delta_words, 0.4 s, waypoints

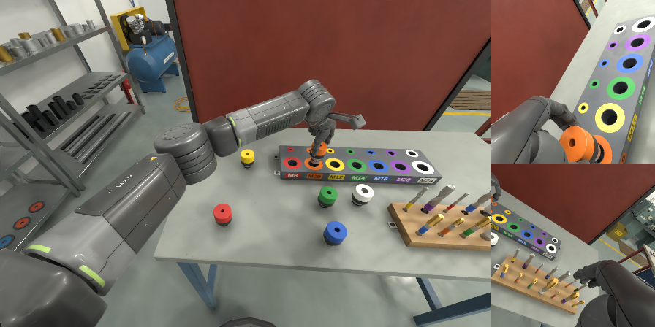R 564 180 103, 0 100 0, 24 0 97, 96, tips 15 -12 123, 21 106 124, 4 106 125, -13 107 122, -28 104 102. L 230 419 496, 0 100 -1, -64 -1 -77, 40, tips 16 -18 125, 24 -73 125, 6 -73 126, -10 -43 56, -22 -42 51. Base. Head 14 42. Camera 534, -1 70 71, 100 1 0

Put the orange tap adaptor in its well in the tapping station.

R left 1 near 1 tipaway 0 L left 1 down 3 tipaway 0 close 15t502470492i498514497m499515495r500500500l500500500 E499500
